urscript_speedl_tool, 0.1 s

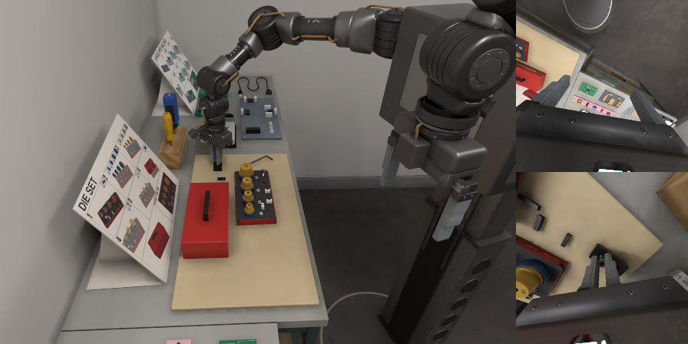R -132 707 1041, 0 100 0, -79 0 61, 12. L 229 334 388, 0 100 0, 32 0 -95, 110. Base. Camera 755, 1 59 81, 100 -2 0

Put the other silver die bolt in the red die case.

speedl(in_tool([-0.002, -0.028, -0.114, 0.00, 0.00, 0.00]), a=5) # right
rq_move(255) # right
speedl(in_tool([0.000, 0.000, 0.000, 0.00, 0.00, 0.00]), a=5) # left
rq_move(0) # left
set_base([0.000, 0.000, 0.00])
